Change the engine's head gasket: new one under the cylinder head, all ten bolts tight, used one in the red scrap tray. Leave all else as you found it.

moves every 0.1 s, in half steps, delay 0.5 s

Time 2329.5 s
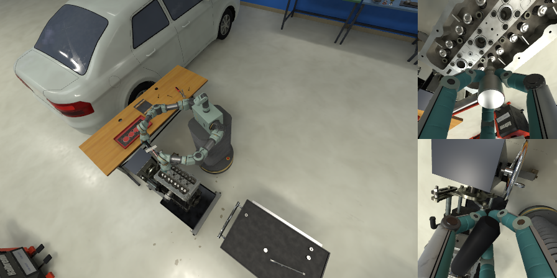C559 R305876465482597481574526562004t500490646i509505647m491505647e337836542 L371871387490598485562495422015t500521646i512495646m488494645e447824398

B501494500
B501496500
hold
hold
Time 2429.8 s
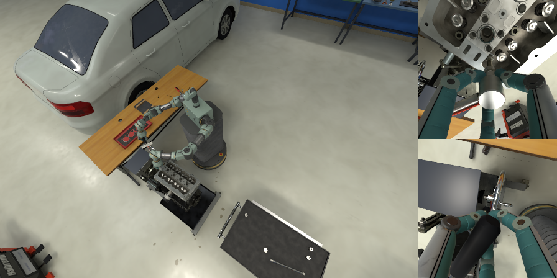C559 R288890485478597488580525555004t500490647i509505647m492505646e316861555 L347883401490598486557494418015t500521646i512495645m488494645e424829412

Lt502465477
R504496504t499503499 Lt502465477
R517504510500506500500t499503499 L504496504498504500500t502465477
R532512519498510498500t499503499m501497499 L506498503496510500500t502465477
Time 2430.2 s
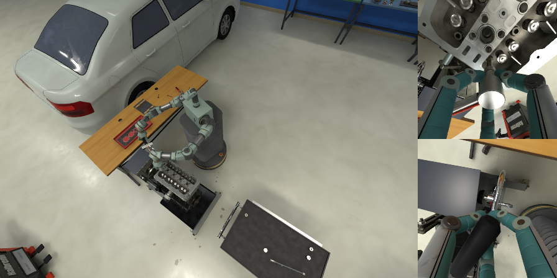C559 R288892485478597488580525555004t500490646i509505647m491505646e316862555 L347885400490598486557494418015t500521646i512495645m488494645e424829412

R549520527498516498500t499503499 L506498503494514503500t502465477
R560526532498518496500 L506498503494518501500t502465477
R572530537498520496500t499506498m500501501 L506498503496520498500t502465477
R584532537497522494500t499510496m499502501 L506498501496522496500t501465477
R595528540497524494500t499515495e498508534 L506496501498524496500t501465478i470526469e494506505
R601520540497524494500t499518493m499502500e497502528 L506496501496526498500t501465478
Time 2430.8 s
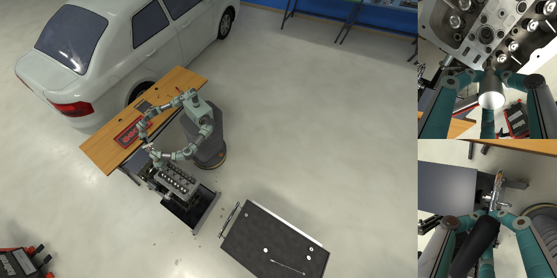C559 R290893486478597488582525551005t500488647i509505647m492503646e316863557 L347885401489598485554493416015t500521646i511495645m488494645e425830412

R604514537498524496500t499520493m500501500e496498523 L506496501498526498500t501465477
R606514535496524496500t499521492 L506496499498526498500t501465477
R610516531496524496500t499522491 L504496500498526496500t501465477m527520477
R614514528496524496500t499523491 L504496500496526496500t501465477
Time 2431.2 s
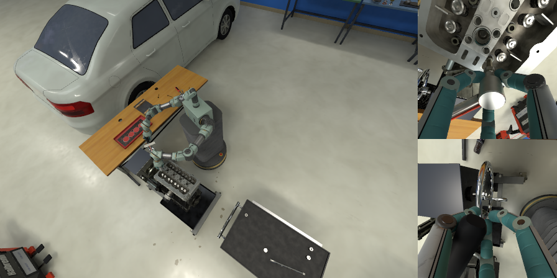C559 R300898491478597490588524541011t500480650i509505647m492504646e315863563 L347885401488598484544491411015t500521646i511494645m487495645e426830411

R615514524498524498500t499523491 L504496502496526496500t501465477
R617514522498524498500t499523491 L504496502498526496500t501465477
R618514518498522498500t499522490 L504496502498526496500t501465477
R620512516498522496500t499522490e504490457 L504496500498524498500t501465477
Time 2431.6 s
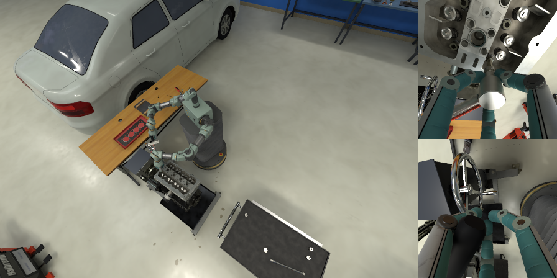C559 R313900497479598492594522526009t500482649i509505647m491505646e314862568 L348885401487598485530489405015t500521646i511494645m487495645e427831410

R618512510498522496500t499522490 L504496502498524498500
R613510506498520498500t499522490 L504496502498524498500
R607510503498518498500t499523489 L504496502498522498500
R605506503500518500500t499522489 L504496502498520498500t501465477i471527469m527519477
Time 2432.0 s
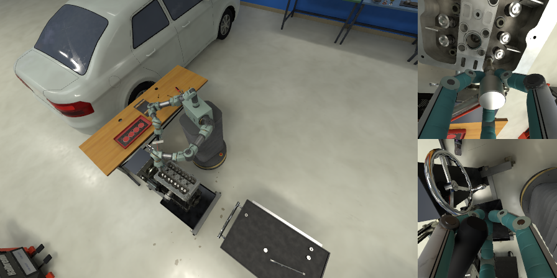C559 R328902500480598493597521512006t500487648i509505647m491505646e313858568 L348885401488598485515487402015t500521646i511494645m487495645e427831410

R599506500500516500500t499522490 L504496502498518498500
R596504498502516502500t499522490 L504496502498518498500
R590504497500514502500t499521490 L502496502500518500500
R588502495502514502500t499522490 L502496502500518500500
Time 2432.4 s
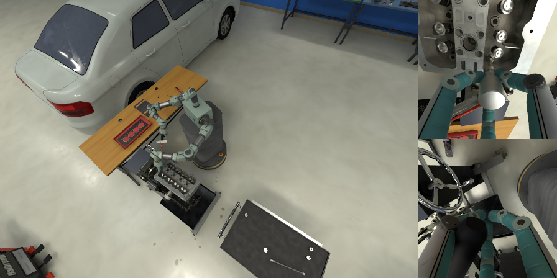C559 R343904502483598493598517497005t500488647i509505647m491505646e314855561 L348885401488598485500485401015t500521646i511494645m487496645e427833410

R584502493502512502500t499522490e524490425 L504496502500516500500
R582502493502512504500t499522490 L504496502498514498500
R500496500500498502500t499522490 L508494499500498500500
Rt499522490 Lt501465477i471528468m528518477
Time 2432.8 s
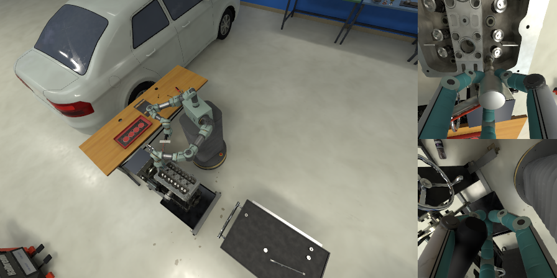C559 R353905501484599494598515488005t500488647i509505647m491505646e314853555 L348885400488598485492484402015t500521646i511494645m487495645e428833410

Rt499522490
Rt499516492
Rt499514493
Rt499512493
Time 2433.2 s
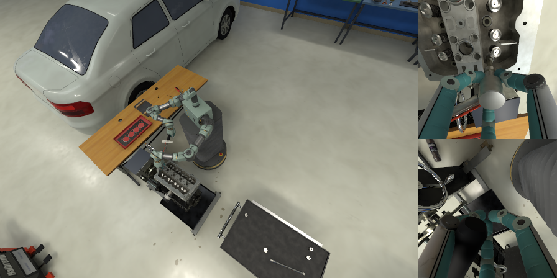C559 R361906500486599494597513480005t500488647i509505647m491505646e316852548 L348885400488598486484484403015t500521646i511494645m487495645e428834409

R512494503503496508500t499511494 L506496501500498502500
R493490507505486512500t499510494 L502496502500490502500t501465477i472528469m529518476
R473486511508478515500t499510495 L500496504500482504500
R457478511505476514500t499509496 L498494504500478502500
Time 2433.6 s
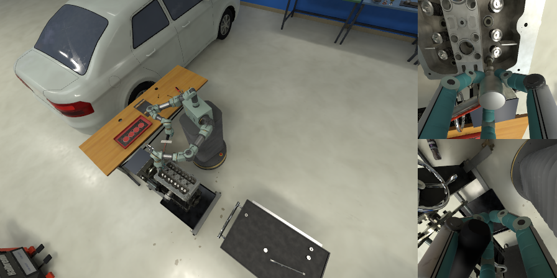C559 R356906501487599493598512483001t500496645i509506647m491506647e315853553 L348885400488598486488485402015t500521646i510494645m487495645e428833410

R457470509503480512500t499507496 L500490504502480500500
R471458507501488508500t499505497 L500484504
R491452507t499503498 L503476506
R503454508t499502498 L505468506
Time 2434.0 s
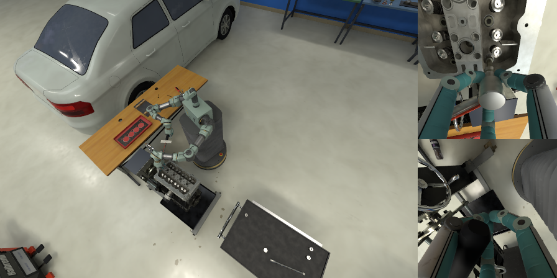C559 R354906501485599494598514487001t500496644i509506647m491506647e315853554 L348885400488598486491485402015t500521646i511494645m487495645e427833410

R505460508500498502500t499501499 L505468508
R492470505500496502500t499500499 L505476506498496500500
R484480504t499500499m500497499 L502484504
R484486502t499499499m500496499 L502490504498496500500
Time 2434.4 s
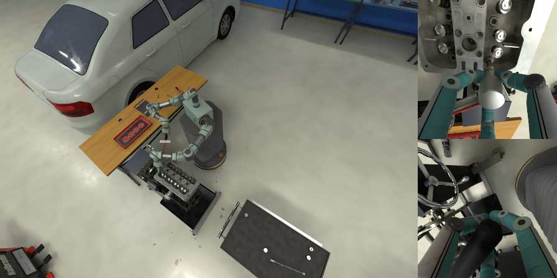C559 R347901502481598494598519498001t500497644i509507647m491507647e314851559 L348884401490598486501486401015t500521646i512495645m488494645e425832411

Rt499499500
Rt499499500
Rt499500501m500496500 L504494502
Lt501465477m527520476
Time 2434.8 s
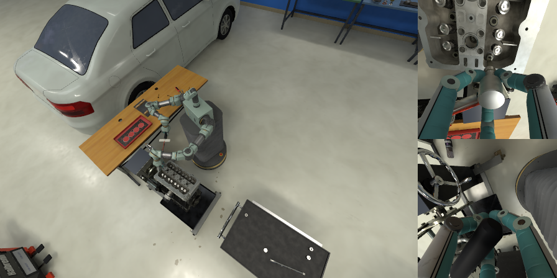C559 R347895503480598494598520500003t500495645i509506647m491507647e313844559 L348880401490598486502486401015t500521646i512496645m489494645e425830411

Rt499501500m501496499
hold
Rt499501499
Rt499501499
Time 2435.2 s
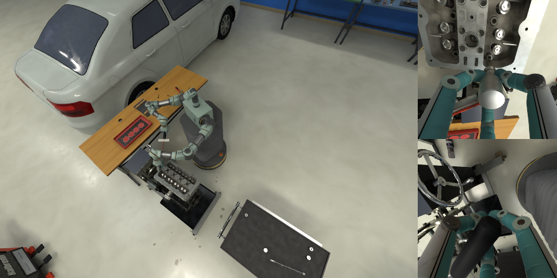C559 R345895503480598494598520501004t500491645i509506647m491506647e313844561 L348880401490598485503486401015t500521646i512496645m488494645e425829411

Rm501496499
hold
R502494502500498500500
L502494502t501465477i470526469m526521477
R500494500 L502494502500498500500
Rt499502499m502496498
Rt499503499 L502494502
hold
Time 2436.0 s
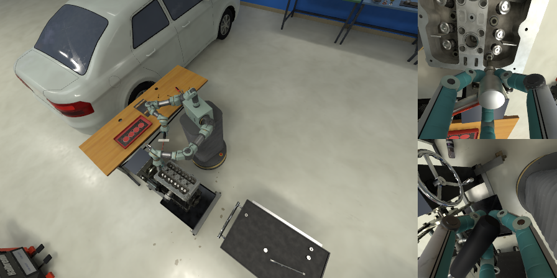C559 R345895503480598494598520501005t500489646i509505647m491505647e313844561 L348880401490598485503486401015t500521646i512495645m488494645e425829411

Rt499503499m501497499
Rt499503499
R502496502t499503499 L502496502
R502500500500500498500t499503499 L502500502
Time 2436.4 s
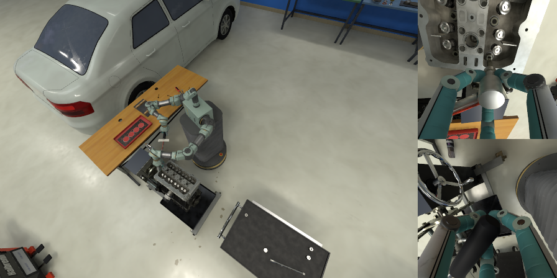C559 R345895503480598494598520502004t500490647i509505647m492504646e313844561 L348880401490598486504486401015t500521646i512496645m488494645e425829412

R502506500t499502499m500497499 L502504502
R500508500t499502499 L502506502
R500508500t499502499 L502506502500500498500
R500504500t499503499m500497500 L502504502
R502504500t499503499e502520498 L500504502
R502504500498500500500t499503499 L500504502
R502504500t499502499m501497499 L500506500
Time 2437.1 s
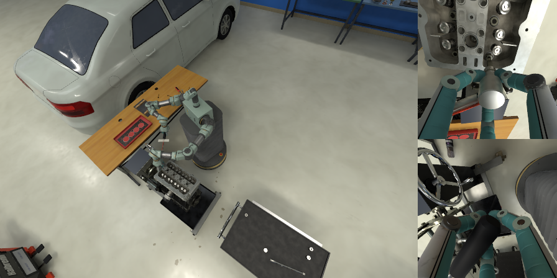C559 R345896503481598495598519502004t500490647i509505647m491505646e313845561 L348881401490598486504486401015t500521646i512496645m488494645e425830412

R502506500t499502499 L502506500
R502506500t499502499 L502506500
Rt499502499 L502502502
Rt499502499
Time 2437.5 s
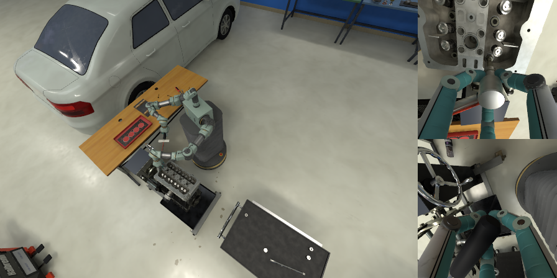C559 R344898503481598494598519502005t500490647i509505647m491505647e313847561 L348883401491599486504486401015t500521646i512496645m488494645e424831412

Rt499502499 Lt501465477i469525469m526522476
Rt499502499
Rt499503498
R508498501500502500500t499503498 L502496502498502502500
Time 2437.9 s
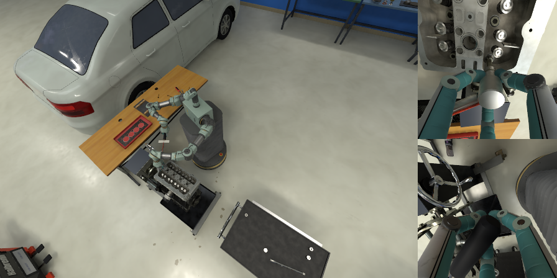C559 R344900502481598494598519502005t500490647i509505647m491505647e313850561 L347885400491599486504486401015t500521646i512496645m488494645e424832412

R520504500500506498500t499502499 L504496502498506502500
R538512498498510498500t499502499 L508496501498510504500
R552518499498514498500t499502499 L508496501498514504500
R564520497498516498500t499503499m500499500 L508496501498516504500
R568520495500516496500t499506498m500502501 L506496501498516502500
R570516495500516496500t499509497 L504496502498516500500
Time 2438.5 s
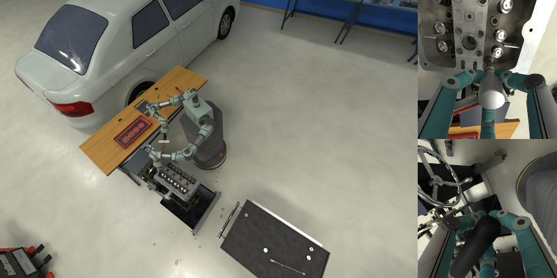C559 R344900502481598494598519502004t500490646i509505647m491505647e313850561 L347885401490598485503486401015t500521646i512495645m488494645e424832412

R570512497500514496500t499512496 L504496502498516498500
R572506496500514498500t499515495e518498442 L504496502498516498500
R574504496500512498500t499519494 L504496500498516500500
R574502496502512500500t499522493 L502496500498514500500
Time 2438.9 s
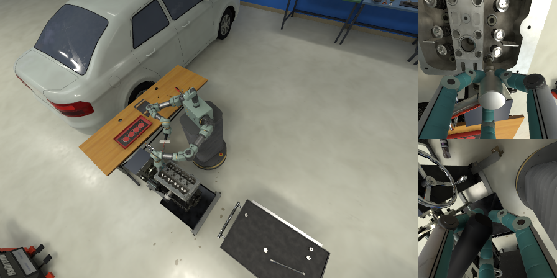C559 R351903501481598494598518493008t500484648i509505647m492503646e314850556 L348885400487598486496485401015t500521646i511495645m487495645e426833410

R576502496502512502500t499525491 L502496502498514500500
R574502494502512504500t499528490 L502496502500512500500
R572502495502510504500t499530488 L502496502500512500500t501465477i471528469m528519476
R566502493502508504500t499531487 L502496502500510500500
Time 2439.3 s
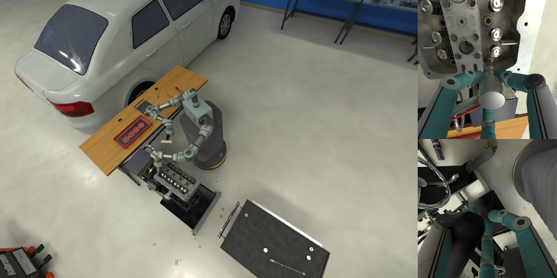C559 R358905500484599494598515484012t500478650i509505647m491505647e316850549 L348885400488598486487484402015t500521646i511494645m487496645e427834410

R564500493502508504500t499532487 L502496502498510500500
R558500494t499530487 L502496502500508502500
R550500497503504506500t499528488 L502496502500506502500
Rt499526488
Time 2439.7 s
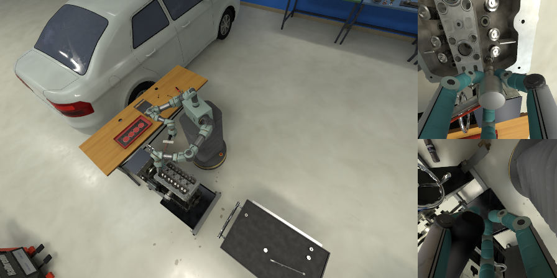C559 R365906499486599494597512477012t500478650i509505647m491505647e318849543 L348885400488598486480483403015t500521646i511494645m487496645e428834409

Rt499526489
Rt499525489
Rt499525489
R524496501505498508500t499525489 L502496502500500502500
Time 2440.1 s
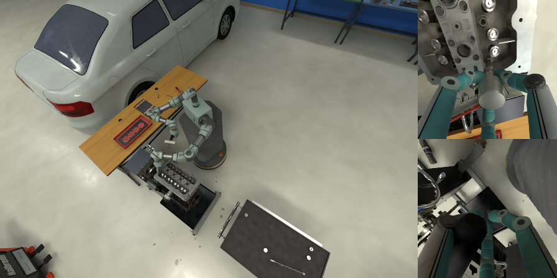C559 R369906498487599494596511473008t500485648i509505647m491505647e320849538 L348885400488598486476483404015t500521646i511494645m487495645e428835409

R491494509505488510500t499525489e497504510 L500496502500490502500t501465477i472529468m528518476
R457490517507480511500t499525489 L498494502502480502500
R434482521505474512500t499524489 L498492504502474502500
R438474519505476512500t499519490 L498490504502476502500
R461460516503484510500t499515492 L500484504500484500500
R487452511t499511493 L503478506
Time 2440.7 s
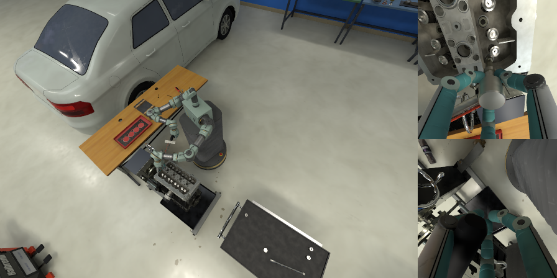C559 R370907498487599494596510473007t500486648i509505647m491505647e320849538 L349885400488598486476483404015t500521646i511494645m487495645e428835409

R503450508t499507495 L505474506
R501454508501498506500t499505496 L505470506500498500500
R483454508500494504500t499503497m501496498 L505462506500494502500
R463454510500488504500t499501498m501495498e492482537 L505458508500490502500e495488507
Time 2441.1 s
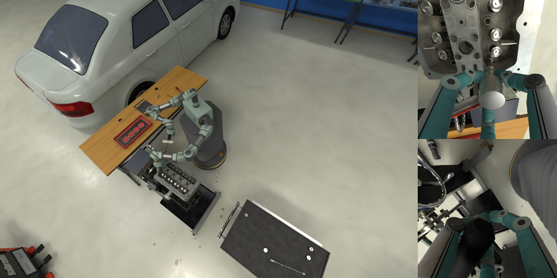C559 R359905500486599494598513486000t500498644i509507647m491507647e316851550 L348885400489598486489484402015t500521646i512495645m488494645e426833410

R445452510502484502500t499499499m501495498e489492551 L505458508500484502500e495474509
R435456511502480504500t499498500m501495498e488502556 L505460510500482502500t501465477i470526469m526520478
R422454508502478504500t499498500m501495498 L505460508500478504500
R414456503503476506500t499498501 L505464508502476504500
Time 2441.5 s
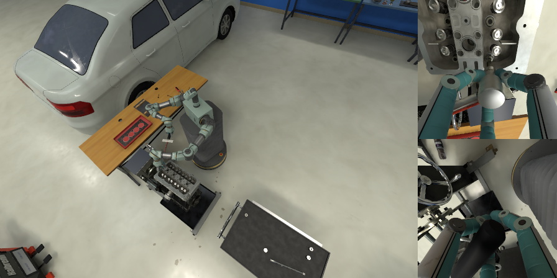C559 R357898502483598495598516490001t500500643i510508647m490509648e315843551 L348881401490598485492485402015t500521646i512496645m489494645e425831411

R403460496503474506500t499498501m502496498 L505472506502472504500
R394464489503470506500t499498501m502496499 L502478504502470504500
R385470482503468506500t499498501 L500486504503466506500
R379474474503466506500t499499501e501546506 L500492502503466506500
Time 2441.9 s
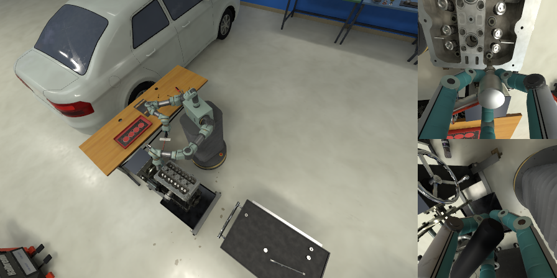C559 R349891503482598494598518499002t500497643i510506647m490506647e313840559 L349876402490598485500485401015t500521646i512496645m489494645e425827412

R378478467503464506500t499499501e503546490 L500494502503464506500
R379476458501464506500t499500500e504536477 L502494502503464506500
R380474450501464508500 L502494502503464506500
R386472444501464508500t499502499m501497499 L504494502505464506500
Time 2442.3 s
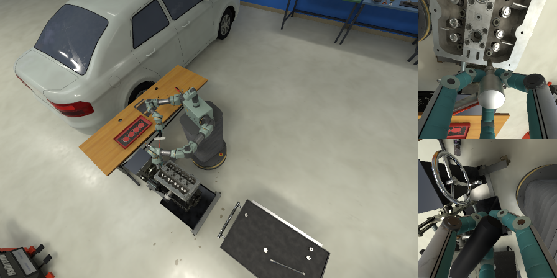C559 R332885503481598493597520514003t500492645i509505647m491505646e312841568 L349871403490598485516487402015t500521646i512496645m489494645e425822413

R389472437503462508500t499502499e514516422 L504494502505464506500
R401472438501466508500t499502499m501498500e517510414 L504494500505466506500t501465477m526521477
R424478448501474508500t499503499e518506422 L502494500502474504500
R450482461501482506500t499503499e518506438 L504494502500482502500
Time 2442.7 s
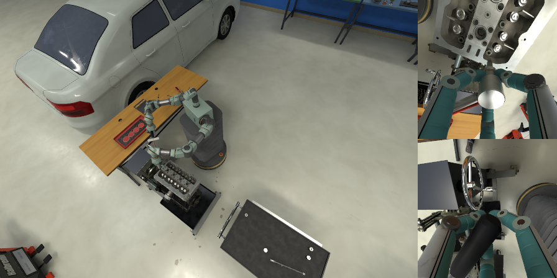C559 R311881497480598491591522535005t500489647i509505647m491505646e312848568 L348871403490598485537490408015t500521646i512496645m489494645e425821413

R469486473500488504500t499503499 L504494502500488502500
R480486482498492504500t499503499 L504492504500492502500t501465477i469525468
Rt499503499m502497498
R500490498498498502500m502496498
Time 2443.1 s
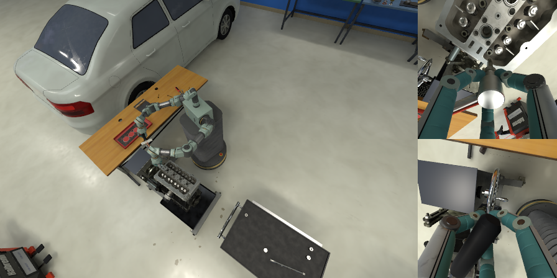C559 R290878487479597488581524554005t500489647i509505647m491505647e314850557 L348871403489598486557494418015t500521646i512496645m488494645e425819414

Rt499503498
Rt499503498
Rt499503498
Rt499502499
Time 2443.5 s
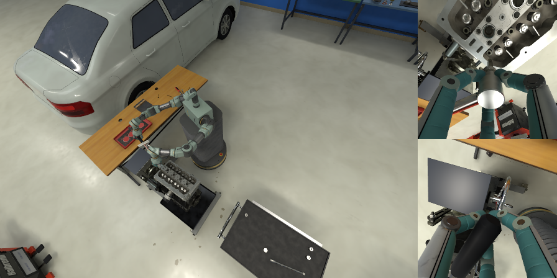C559 R282876481479597487575524562005t500489647i509505647m490506647e316850549 L348871402490598485564495424015t500521646i512495645m488494645e425819414

Rt499502499 B500501500
Rt499502499 B499502500
Rt499502499 B499504500
Rt499502499 Lt501465477m525522477 B498505500
